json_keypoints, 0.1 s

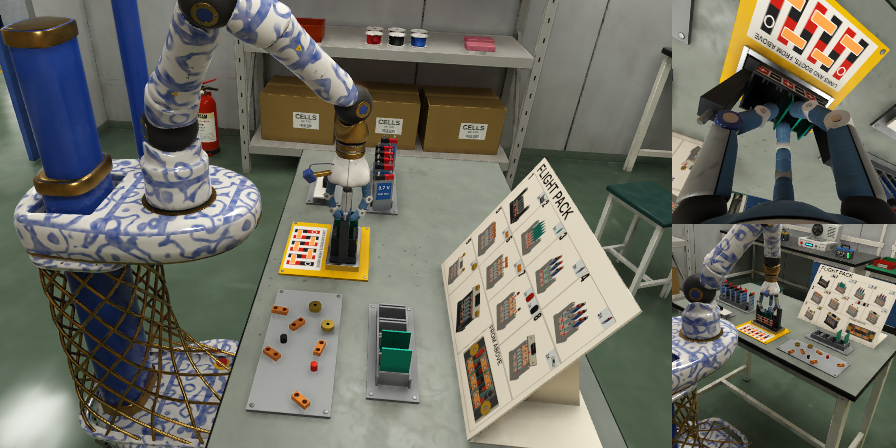R 432 -26 83, 0 -2 -100, 3 100 -2, 17, tips 0 -16 147, 15 7 146, -15 7 146. Base. Camera 440 -977 658, -3 85 -53, 100 6 4
{"arm": {"points": [431.9, -24.0, 203.0, 431.1, -44.4, 83.4, 432.2, -7.6, 82.7], "thumb": [0.0, -16.1, 146.9], "index": [15.0, 7.0, 146.3], "middle": [-14.9, 7.5, 146.0]}, "base": [0.0, 0.0, 0.000]}

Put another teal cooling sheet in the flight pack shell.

{"arm": {"points": [431.8, -23.1, 202.5, 431.0, -45.4, 82.8, 432.2, -4.9, 82.1], "thumb": [0.0, -16.9, 146.1], "index": [17.0, 10.5, 147.3], "middle": [-16.6, 9.4, 146.8]}, "base": [0.1, 0.1, 0.000]}
